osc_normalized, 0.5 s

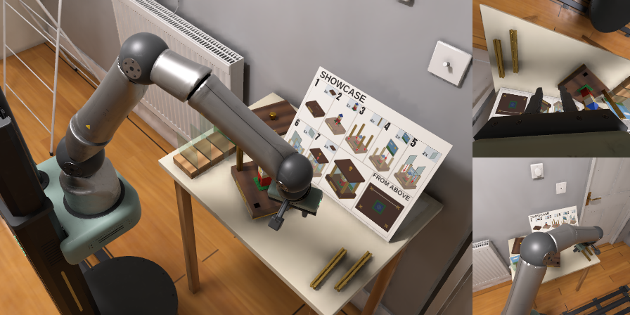R 344 -455 959, 32 14 -94, -39 92 0, 34. Camera -221 -863 1850, 46 51 -72, 74 -67 1

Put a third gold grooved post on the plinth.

[-0.107, -0.488, -0.293, 0.143, -0.449, -0.315, 0.38]
